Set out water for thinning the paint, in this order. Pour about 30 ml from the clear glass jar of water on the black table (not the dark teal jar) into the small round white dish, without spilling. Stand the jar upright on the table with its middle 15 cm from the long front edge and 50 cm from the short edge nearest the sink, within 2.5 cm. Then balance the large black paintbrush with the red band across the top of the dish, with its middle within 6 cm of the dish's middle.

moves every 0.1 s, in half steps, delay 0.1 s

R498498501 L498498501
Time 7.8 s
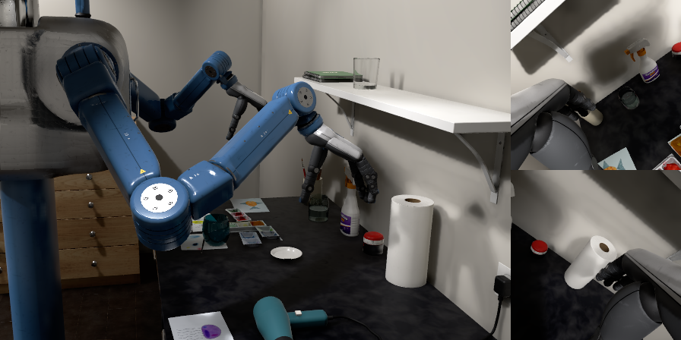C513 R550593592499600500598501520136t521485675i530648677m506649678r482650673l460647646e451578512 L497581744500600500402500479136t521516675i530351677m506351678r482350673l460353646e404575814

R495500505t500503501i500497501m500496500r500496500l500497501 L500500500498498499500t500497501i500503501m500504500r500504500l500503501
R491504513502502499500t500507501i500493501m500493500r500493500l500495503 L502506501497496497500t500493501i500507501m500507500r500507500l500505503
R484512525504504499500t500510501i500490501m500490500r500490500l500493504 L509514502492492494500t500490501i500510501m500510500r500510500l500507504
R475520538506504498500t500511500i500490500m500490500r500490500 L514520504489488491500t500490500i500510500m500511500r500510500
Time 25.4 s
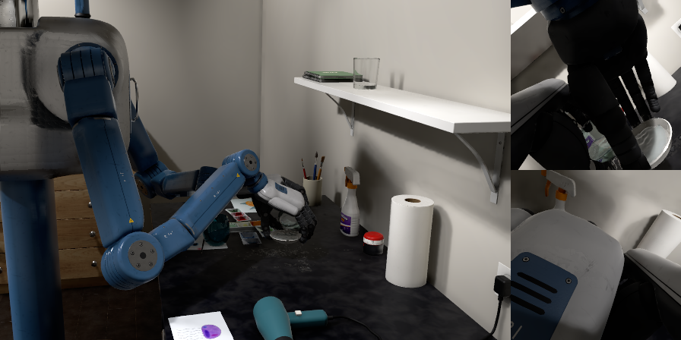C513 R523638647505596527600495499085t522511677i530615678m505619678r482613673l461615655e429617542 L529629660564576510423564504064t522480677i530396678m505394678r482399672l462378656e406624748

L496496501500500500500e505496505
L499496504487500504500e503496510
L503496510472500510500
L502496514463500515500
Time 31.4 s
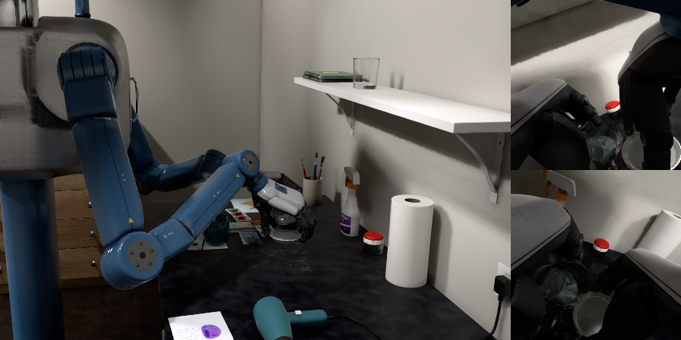C513 R523638647505596527600495499085t522511677i530615678m505619678r482613673l461615655e429617542 L525628664551583478414548482064t522480677i530396678m505394678r482399672l462378656e399624757

hold
hold
hold
hold
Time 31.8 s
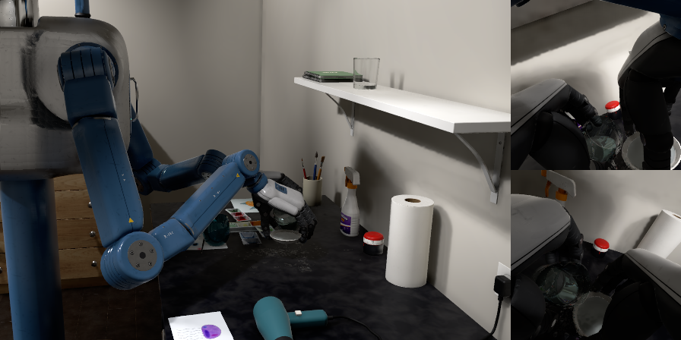C513 R523638647505596527600495499085t522511677i530615678m505619678r482613673l461615655e429617542 L525628664551583478414548482064t522480677i530396678m505394678r482399672l462378656e399624757

hold
hold
hold
hold
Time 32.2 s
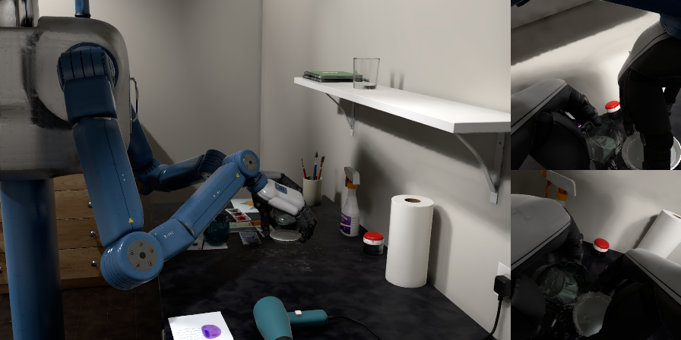C513 R523638647505596527600495499085t522511677i530615678m505619678r482613673l461615655e429617542 L525628664551583478414548482064t522480677i530396678m505394678r482399672l462378656e399624757

hold
hold
hold
hold
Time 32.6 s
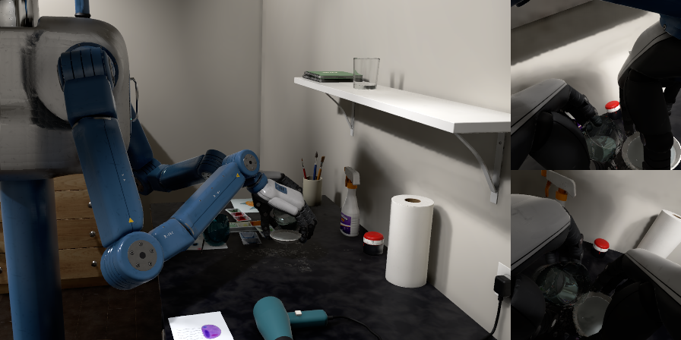C513 R523638647505596527600495499085t522511677i530615678m505619678r482613673l461615655e429617542 L525628664551583478414548482064t522480677i530396678m505394678r482399672l462378656e399624757

hold
hold
hold
hold
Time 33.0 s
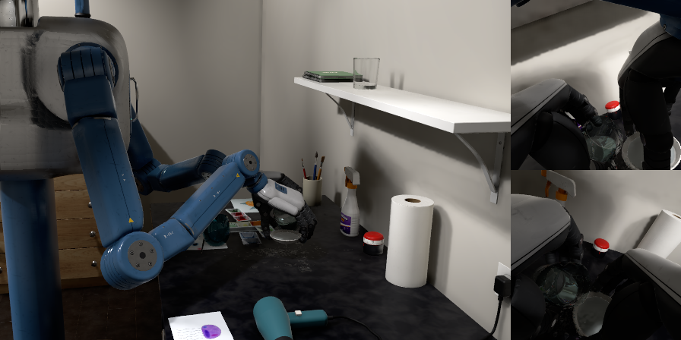C513 R523638647505596527600495499085t522511677i530615678m505619678r482613673l461615655e429617542 L525628664551583478414548482064t522480677i530396678m505394678r482399672l462378656e399624757

hold
hold
hold
hold
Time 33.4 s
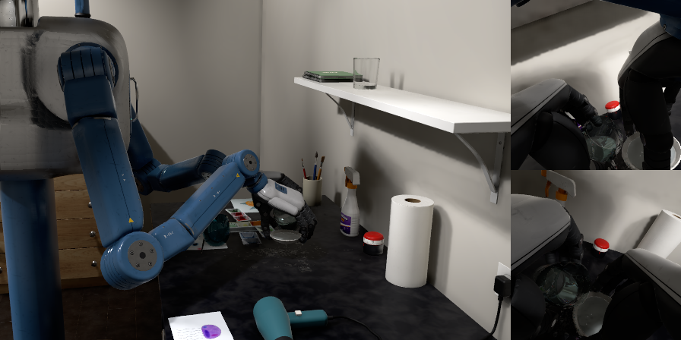C513 R523638647505596527600495499085t522511677i530615678m505619678r482613673l461615655e429617542 L525628664551583478414548482064t522480677i530396678m505394678r482399672l462378656e399624757

hold
hold
hold
hold
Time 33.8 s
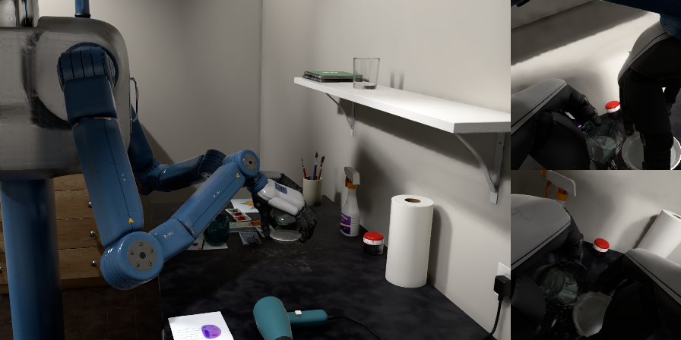C513 R523638647505596527600495499085t522511677i530615678m505619678r482613673l461615655e429617542 L525628664551583478414548482064t522480677i530396678m505394678r482399672l462378656e399624757

hold
hold
hold
hold
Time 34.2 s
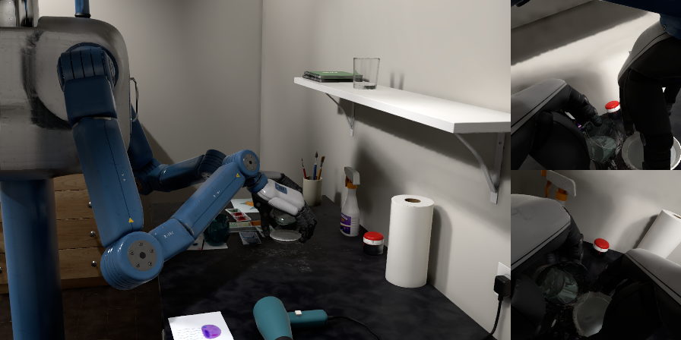C513 R523638647505596527600495499085t522511677i530615678m505619678r482613673l461615655e429617542 L525628664551583478414548482064t522480677i530396678m505394678r482399672l462378656e399624757

hold
hold
hold
hold
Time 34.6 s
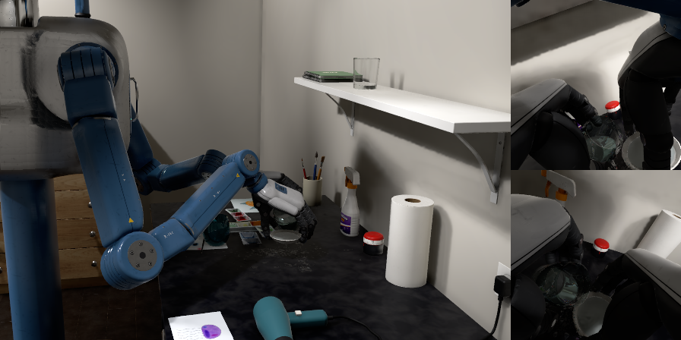C513 R523638647505596527600495499085t522511677i530615678m505619678r482613673l461615655e429617542 L525628664551583478414548482064t522480677i530396678m505394678r482399672l462378656e399624757

hold
hold
hold
hold
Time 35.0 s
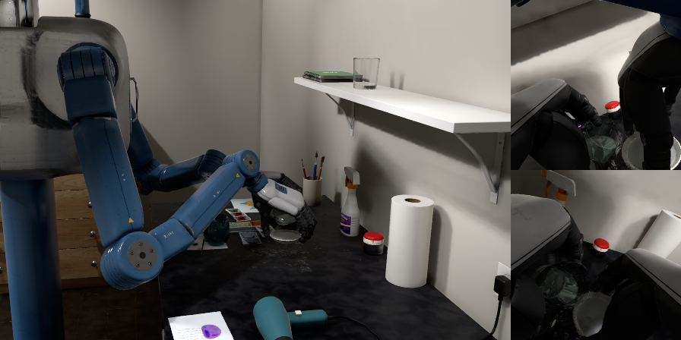C513 R523638647505596527600495499085t522511677i530615678m505619678r482613673l461615655e429617542 L525628664551583478414548482064t522480677i530396678m505394678r482399672l462378656e399624757

hold
hold
hold
hold
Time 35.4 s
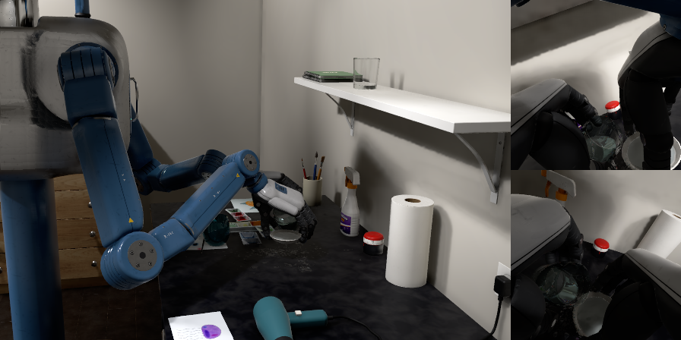C513 R523638647505596527600495499085t522511677i530615678m505619678r482613673l461615655e429617542 L525628664551583478414548482064t522480677i530396678m505394678r482399672l462378656e399624757

hold
hold
hold
hold
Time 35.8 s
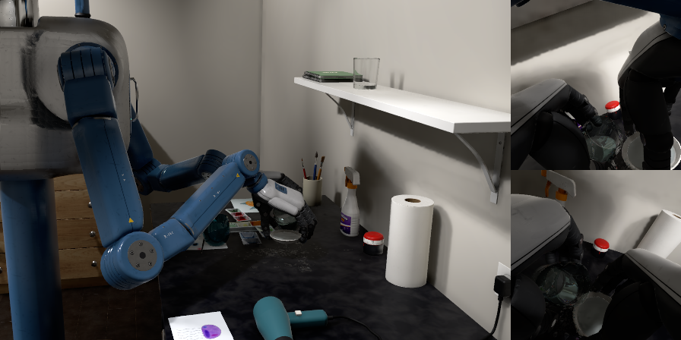C513 R523638647505596527600495499085t522511677i530615678m505619678r482613673l461615655e429617542 L525628664551583478414548482064t522480677i530396678m505394678r482399672l462378656e399624757

hold
hold
hold
hold
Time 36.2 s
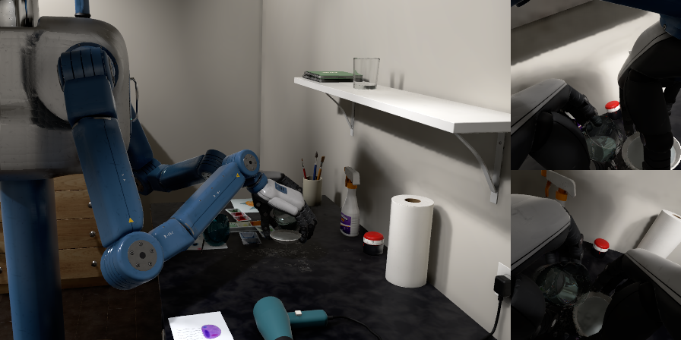C513 R523638647505596527600495499085t522511677i530615678m505619678r482613673l461615655e429617542 L525628664551583478414548482064t522480677i530396678m505394678r482399672l462378656e399624757

hold
hold
hold
hold
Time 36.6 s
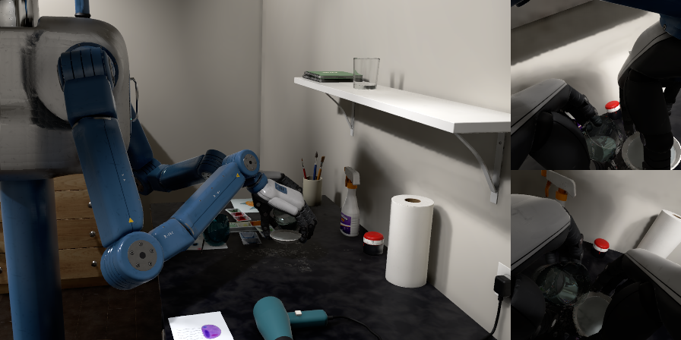C513 R523638647505596527600495499085t522511677i530615678m505619678r482613673l461615655e429617542 L525628664551583478414548482064t522480677i530396678m505394678r482399672l462378656e399624757

hold
hold
hold
hold
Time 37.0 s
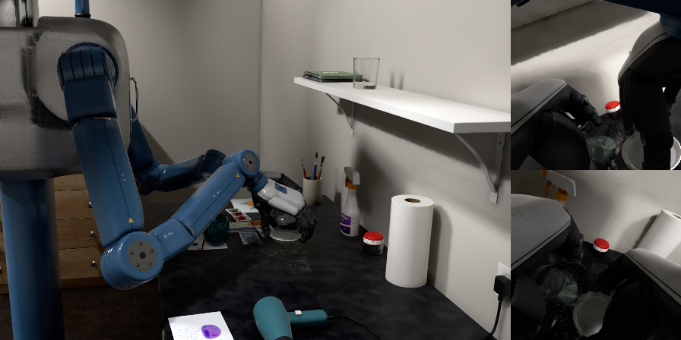C513 R523638647505596527600495499085t522511677i530615678m505619678r482613673l461615655e429617542 L525628664551583478414548482064t522480677i530396678m505394678r482399672l462378656e399624757

hold
L495496505496500501500
L490494509492498502500
L484494517487498506500
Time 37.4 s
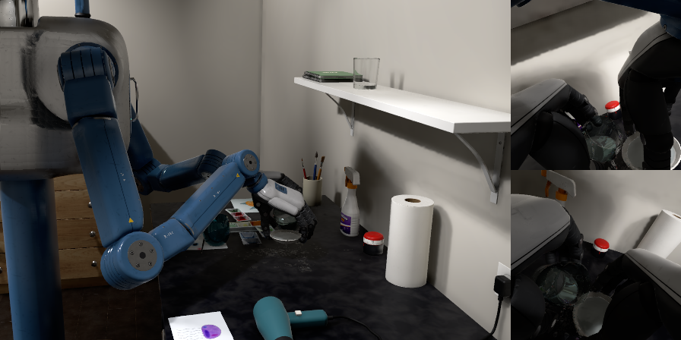C513 R523638647505596527600495499085t522511677i530615678m505619678r482613673l461615655e429617542 L524628664550583477414547482064t522480677i530396678m505394678r482399672l462378656e398624757

L481490520481500507500
L484486523476500509500
L488480522472500512500
L493476519468500513500e498488532
